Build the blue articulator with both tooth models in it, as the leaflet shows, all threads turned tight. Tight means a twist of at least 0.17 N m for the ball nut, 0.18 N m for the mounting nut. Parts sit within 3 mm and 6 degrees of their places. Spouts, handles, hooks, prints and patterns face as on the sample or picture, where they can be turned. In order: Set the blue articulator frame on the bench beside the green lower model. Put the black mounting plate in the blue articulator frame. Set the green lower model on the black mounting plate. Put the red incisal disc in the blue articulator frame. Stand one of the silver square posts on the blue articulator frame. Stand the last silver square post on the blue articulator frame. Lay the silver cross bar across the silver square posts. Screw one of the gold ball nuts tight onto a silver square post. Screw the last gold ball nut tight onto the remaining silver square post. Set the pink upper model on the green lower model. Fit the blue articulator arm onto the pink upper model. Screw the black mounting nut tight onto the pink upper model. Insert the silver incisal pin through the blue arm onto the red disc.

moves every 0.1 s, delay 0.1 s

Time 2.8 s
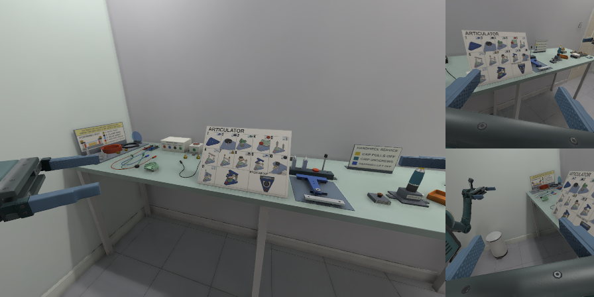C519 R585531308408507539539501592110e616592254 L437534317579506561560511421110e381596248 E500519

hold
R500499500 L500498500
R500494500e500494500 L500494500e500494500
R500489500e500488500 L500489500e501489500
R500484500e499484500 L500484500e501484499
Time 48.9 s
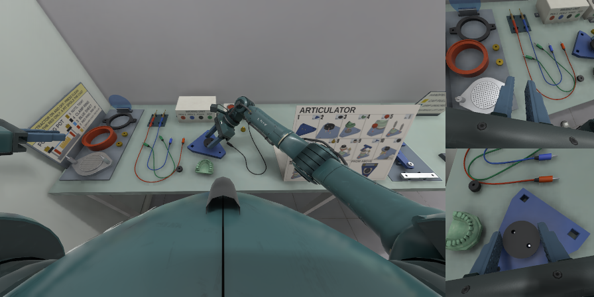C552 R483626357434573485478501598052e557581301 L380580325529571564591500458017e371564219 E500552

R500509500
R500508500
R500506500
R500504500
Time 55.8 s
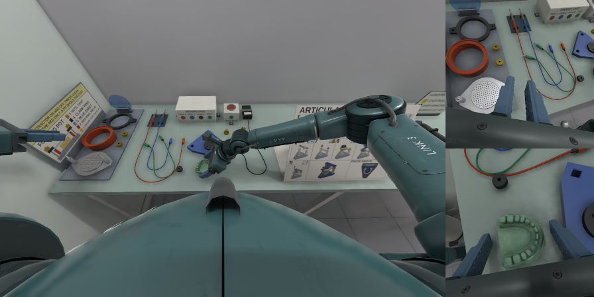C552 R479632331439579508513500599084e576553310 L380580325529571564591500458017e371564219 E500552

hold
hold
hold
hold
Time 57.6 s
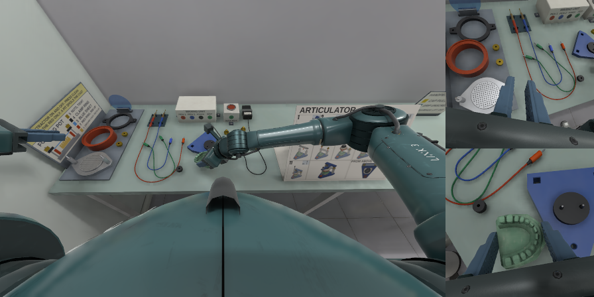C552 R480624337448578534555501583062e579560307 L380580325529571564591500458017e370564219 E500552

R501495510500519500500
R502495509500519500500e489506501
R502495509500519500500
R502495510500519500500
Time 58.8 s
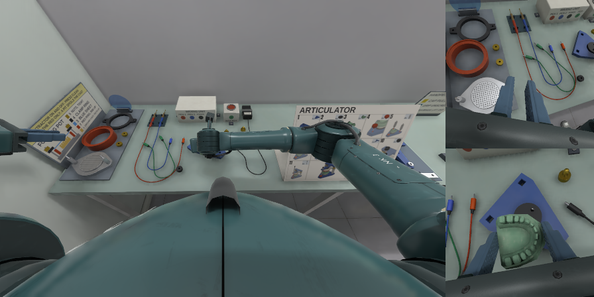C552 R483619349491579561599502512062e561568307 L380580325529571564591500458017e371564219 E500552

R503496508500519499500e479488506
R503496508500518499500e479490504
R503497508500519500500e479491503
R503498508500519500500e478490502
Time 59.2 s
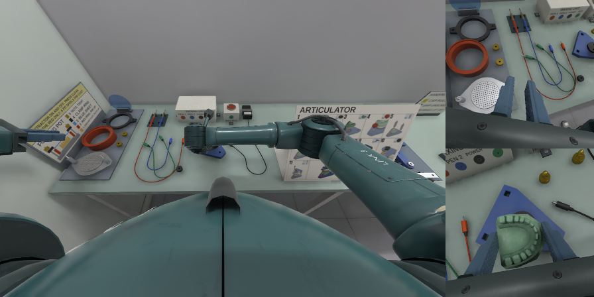C552 R484617353509579561599501484062e552564309 L381580325529571564591500458017e371564219 E500552

R502498508500519500500e478491501
R502498507500519500500e478490500
R502499507500518500500e478492499
R502499507500518500500e479496497
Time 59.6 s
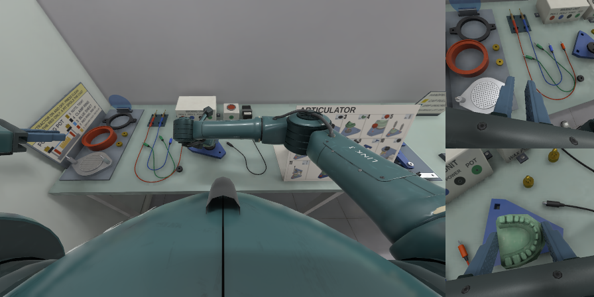C552 R485617356526579556590501457062e542560309 L380580325529571564591500458017e371564219 E500552

R502500506500517500500
R501500505500512500500
R501501503500508500500
hold
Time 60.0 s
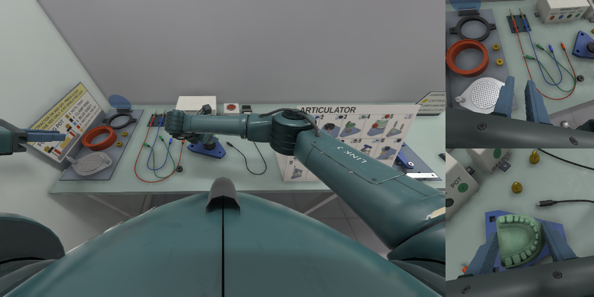C552 R486617358537579549579501438062e535560308 L380580325529571564591500458017e371564219 E500552

hold
hold
R500503500
R500507500
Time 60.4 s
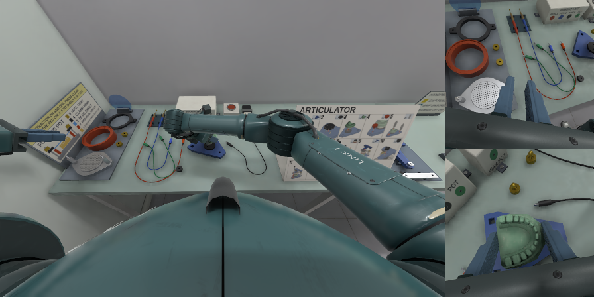C552 R486617359538579548577501437062e535561307 L380580325529571564591500458017e371564219 E500552

R500510500500501500500
R501512500
R500511500
R500509500
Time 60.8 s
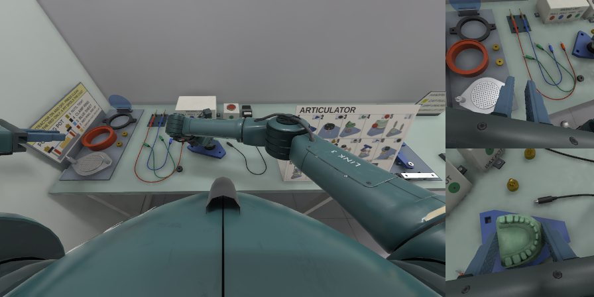C552 R486622359539579548577501436062e534563306 L380580325529571564591500458017e371564219 E500552

R500508499
R500507499
R500505500
R500504500
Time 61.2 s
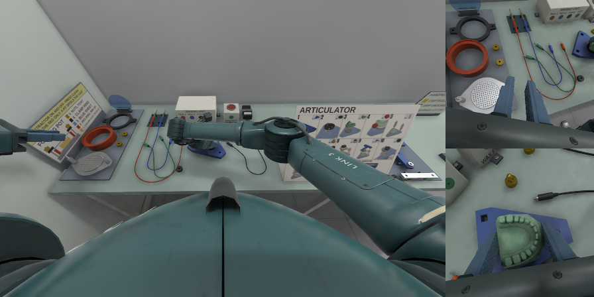C552 R486625359538579548577501436062e533564305 L380580325529571564591500458017e370564219 E500552

hold
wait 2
R500501500
R500500500500500500514
hold
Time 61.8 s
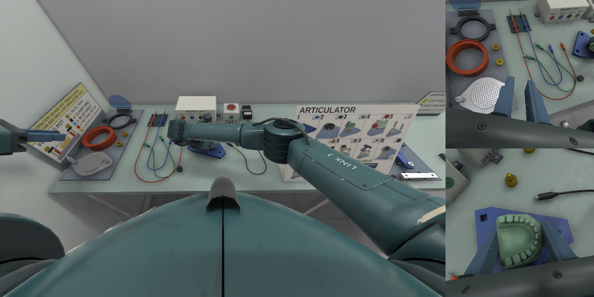C552 R486625359539579548577501436064e533564305 L380580325529571564591500458017e371564219 E500552

hold
hold
hold
hold
R500496500
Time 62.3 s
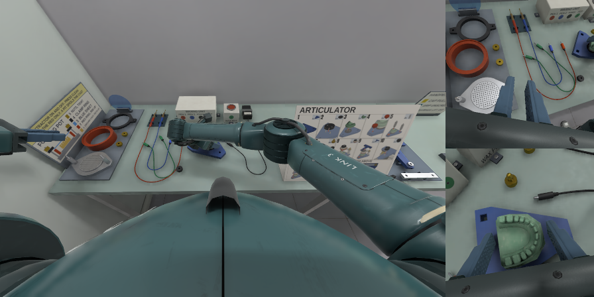C552 R486625359539579548577501436076e533564305 L380580325529571564591500458017e371564219 E500552

R500490500
R502482501
R505475502
R512468505500499500500
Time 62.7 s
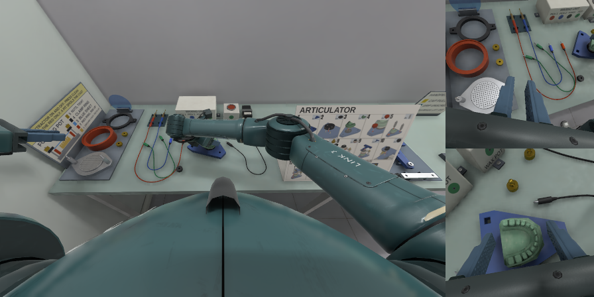C552 R487618359539579548577501436076e535561307 L380580325529571564591500458017e371564219 E500552

R520465509501498499500e525474513
R529464512501497499500e531470514
R536464514501497499468
R541464515501497499500
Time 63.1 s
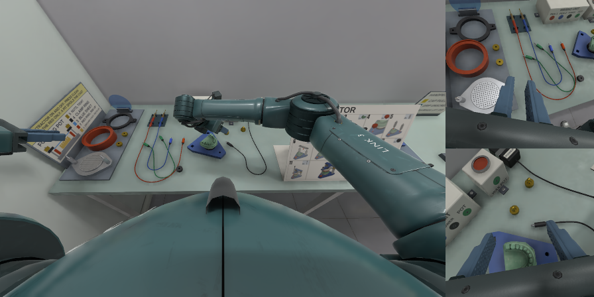C552 R499603364537578551579502439074e549550313 L380580325529571564591500458017e371564219 E500552

R542465515501497499500
R543468515501497498500
R545470515502497498500
R545472514502497499500
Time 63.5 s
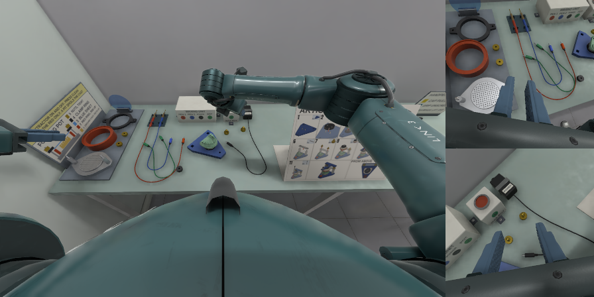C552 R518588370536576554582501443044e568541313 L380580325529571564591500458017e371564219 E500552

R546473514501497499500
R548474514501497499500
R549477513502498499500
R549478513502497499500
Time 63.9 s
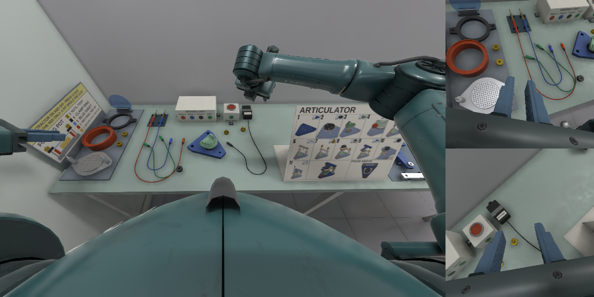C552 R538577376535574558585502447044e585536308 L380580325529571564591500458017e371564219 E500552

R550479513501497498500
R551480513501497498500
R551483512502497499500
R552484512502497499500e530492478
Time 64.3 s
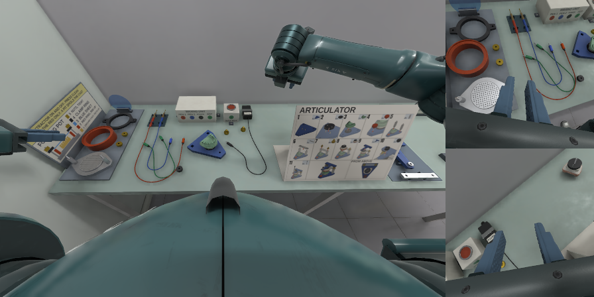C552 R561569381533572561587501451044e600533300 L380580325529571564591500458017e371564219 E500552

R552486511502497499500
R553487511502497499500
R553489511502497499500
R555491511501497499500
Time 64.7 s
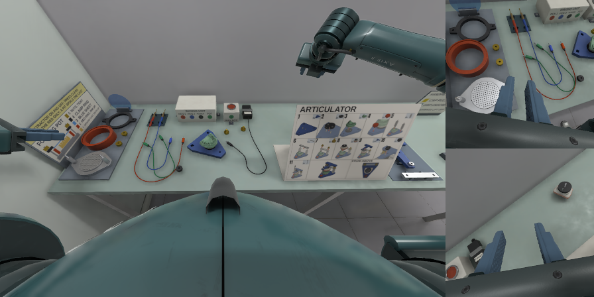C552 R583562386531570564590501455044e611531290 L380579325529571564591500458017e370564219 E500552

R554493510501497499500
R553496509502497499500
R555500508502497499500e514502483
R551504507502497500500e511501486
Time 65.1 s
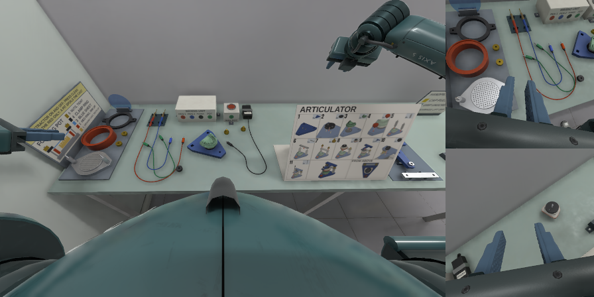C552 R607561389529568567592500460044e618532283 L381579325529571564591500458017e371564219 E500552

R547506506502497500500
R536507504
R523505502501499499500
R510503501
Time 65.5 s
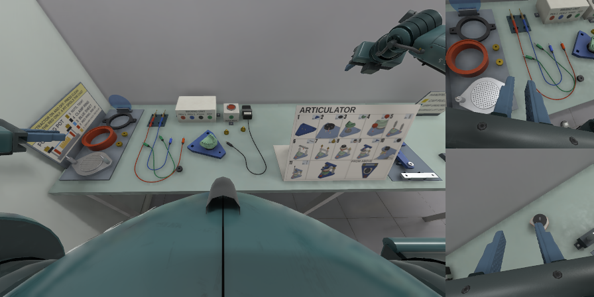C552 R623564391527567569593501463044e620534279 L380580325529571564591500458017e370564219 E500552

R503501500
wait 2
B500499500
B499495500
B498490500
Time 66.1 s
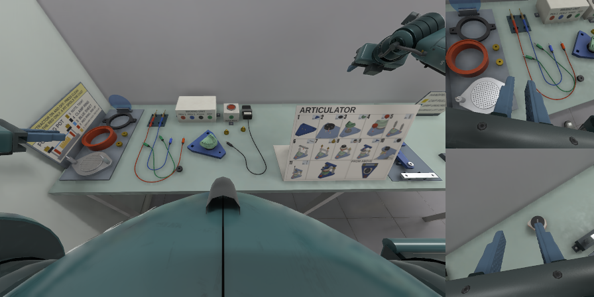C552 R624564391528566570593500463044e621534279 L381580325529571564591500458017e371564219 E500552

B497484500
B496480500
B495475500
B494472500
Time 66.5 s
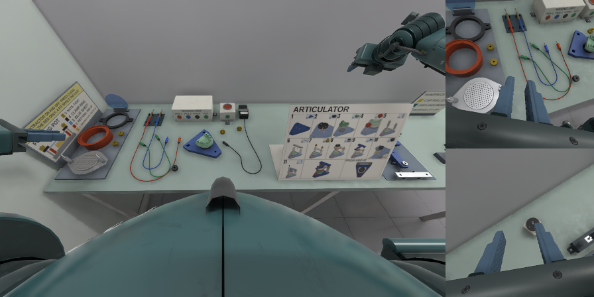C552 R624564391528566570593500463044e622534279 L380580325529571564591500458017e372564219 E500552

B494469499
B493466499
B493464500
B493464500
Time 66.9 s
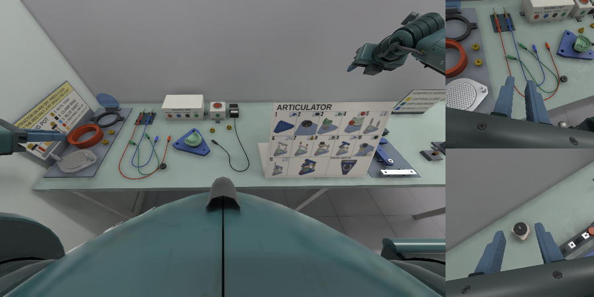C552 R624564391528566570593500463044e622534279 L381580325529571564591500458017e373564218 E500552

B492463500
B492463499
B493465500
B494467500
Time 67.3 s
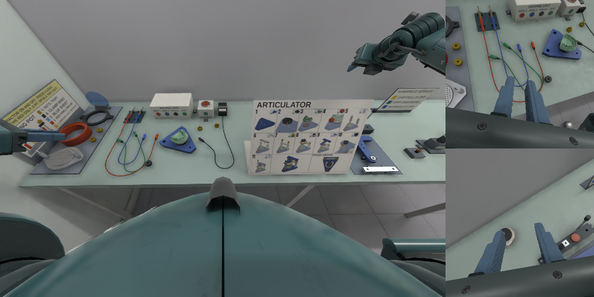C552 R624564391528566570593501463044e622534279 L380579325529571564591501458017e372564219 E500552

B494470500
B494474499
B495478499
B497482500
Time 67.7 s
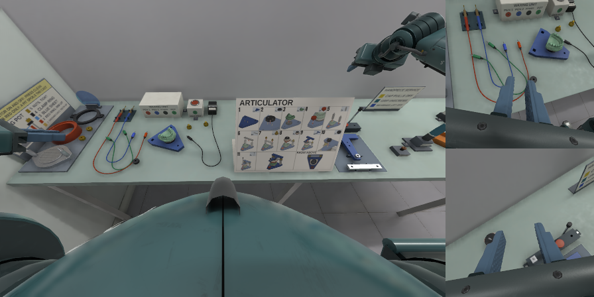C552 R624564391528566570593501463044e621534279 L380579325529571564591501458017e371564219 E500552

B498487500
B498493500
hold
hold
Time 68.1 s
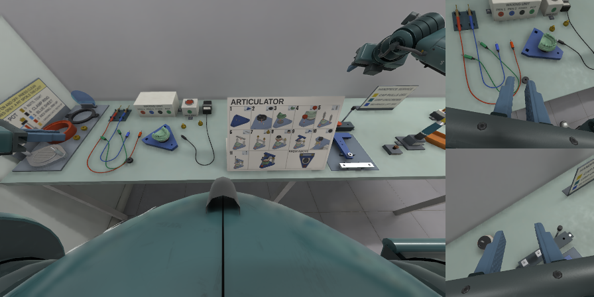C552 R624564391528566570593501463044e620534279 L380579325529571564591501458017e370564219 E500552

hold
hold
hold
hold
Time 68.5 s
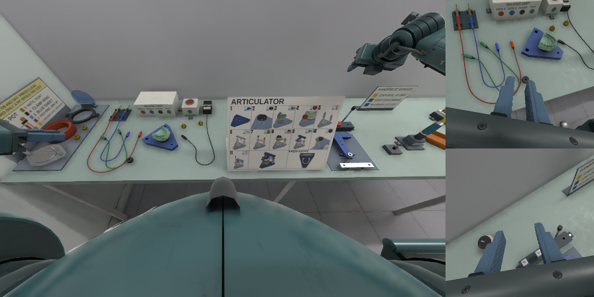C552 R624564391528566570593500463044e620534279 L380580325529571564591500458017e370564219 E500552

hold
R505503500
R512508500501499500500
R521516499501498500500
R526524498501498500500
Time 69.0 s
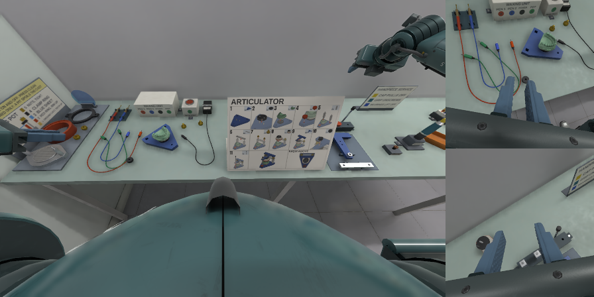C552 R627566391527566570593501464044e621536278 L380580325529571564591500458017e371564219 E500552

R525532496502497500500
R522538494502497499500
R518543492501497499500
R512545491501497499500
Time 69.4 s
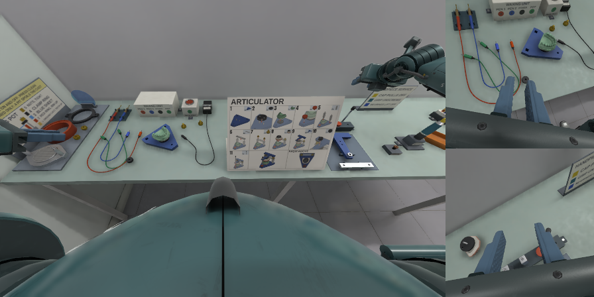C552 R638581389525564573595501467044e623541274 L380580325529571564591500458017e370564219 E500552

R508547489502498500500
R505547489502498500500
R503543490501497499500
R502539491501498499500e499509498
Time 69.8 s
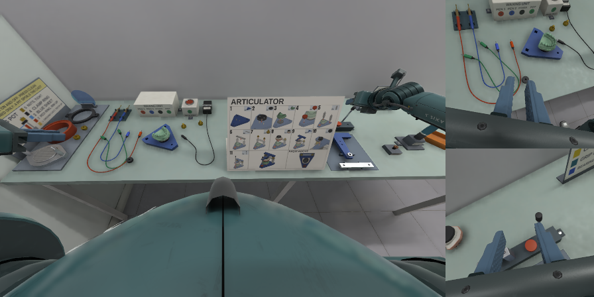C552 R641598385523562575596501470044e624546271 L380580325529571564591500458017e371564219 E500552

R500528493501498500500
R500518495
R500509498
hold
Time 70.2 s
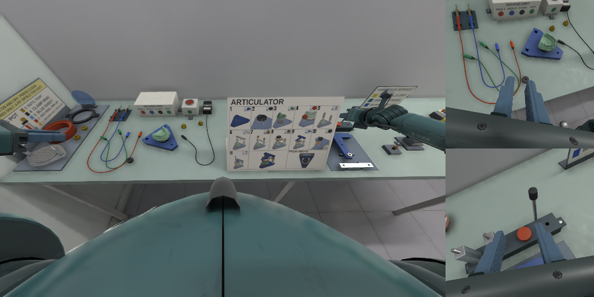C552 R641611382521561576596500473044e624550271 L380580325529571564591500458017e371564219 E500552

hold
R500499500
R500500500
R501503503
R502507506
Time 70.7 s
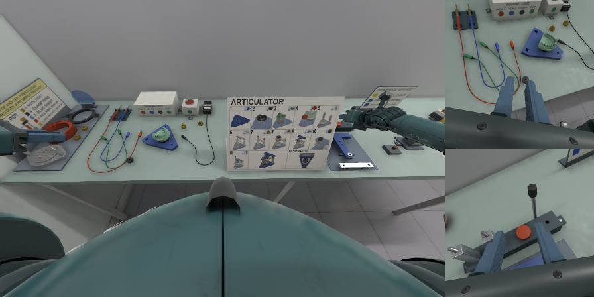C552 R641613382521561576596500473044e624550271 L380580325529571564591500458017e371564219 E500552

R503513511
R504518514
R503519514
R503518511
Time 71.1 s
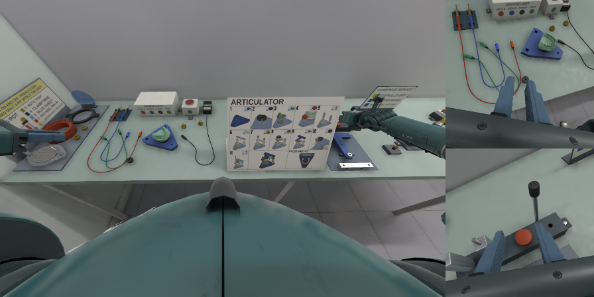C552 R643619388521561576596500473044e618554279 L380580325529571564591500458017e371564219 E500552

R502516506
R502513503
R501509501
R500507500
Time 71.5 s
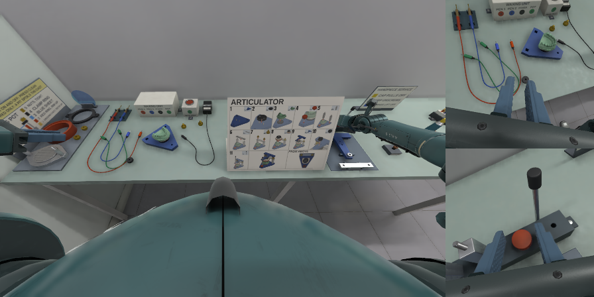C552 R643625389521561576596500473044e614558282 L380580325529571564591500458017e371564219 E500552

hold
hold
hold
R500500500501500500474
hold
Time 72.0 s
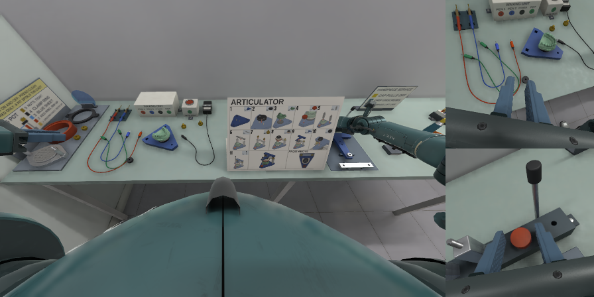C552 R644626389521561576596500473042e614559283 L380580325529571564591500458017e371564219 E500552

R500500500
hold
hold
hold
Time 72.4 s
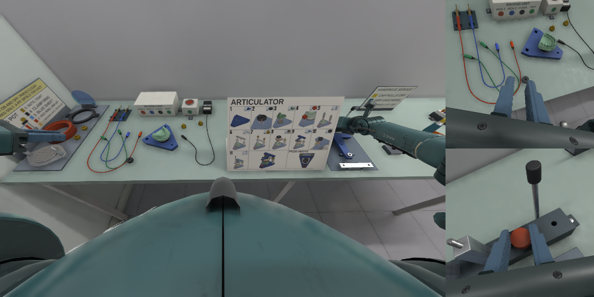C552 R644626389521561577596500473027e614559283 L380580325529571564591500458017e371564219 E500552

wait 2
R500493500
R500487500
R500484497500499500500
R499484494
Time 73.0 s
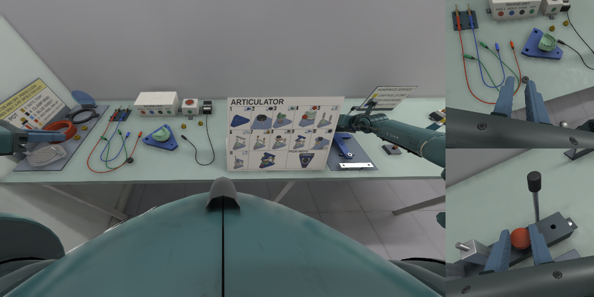C552 R643621389521561577597500474027e616556281 L380580325529571564591500458017e371564219 E500552

R499475487500497500500
R498464480500495500500
R498456473500494500500e525471462
R495454470500494500500
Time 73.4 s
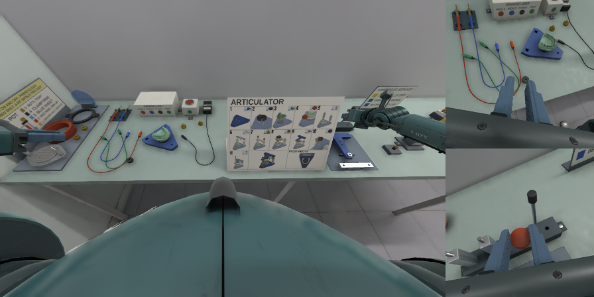C552 R643607381516560578598500480027e625547269 L380580325529571564591500458017e371564219 E500552

R493454469500494500500
R491453469500493500500
R488453469500493501500
R485455470499493501500
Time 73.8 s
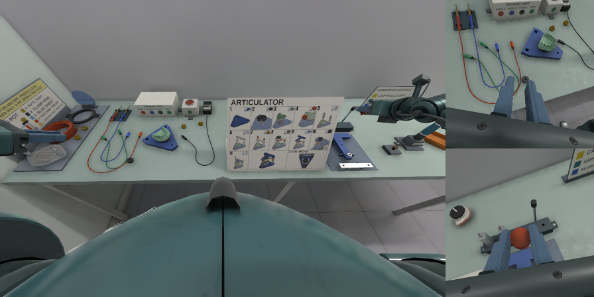C552 R639588368509560579599500488027e632539251 L380580325529571564591500458017e371564219 E500552

R480456470499493500500
R475459471500493500500
R469464473500493500500
R462468475500493500500e500500478
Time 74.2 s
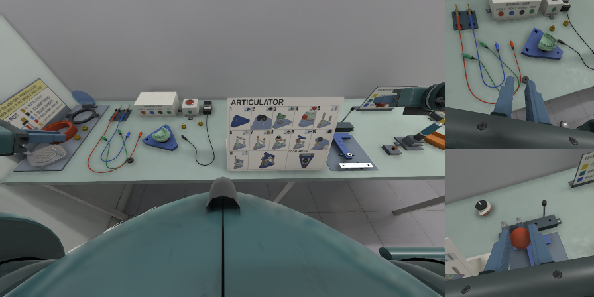C552 R629570355502561580600500498027e633537237 L380580325529571564591500458017e371564219 E500552

R455473477500494500500e501502484
R451479480499494501500e500501491
R447485483499493501500e501500498
R445491486500493500500
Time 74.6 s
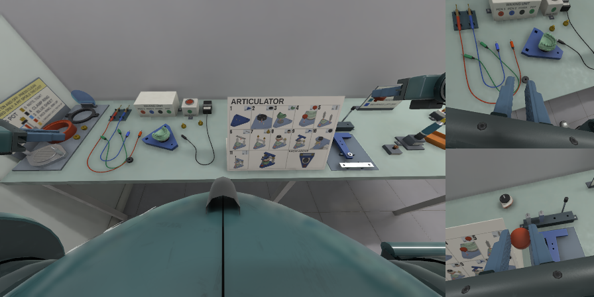C552 R608560347494561579600500507027e633536232 L380579325529571564591500458017e370564219 E500552

R443495489500493500500
R443498491500493500500
R443501492500493500500
R443503493500494500500
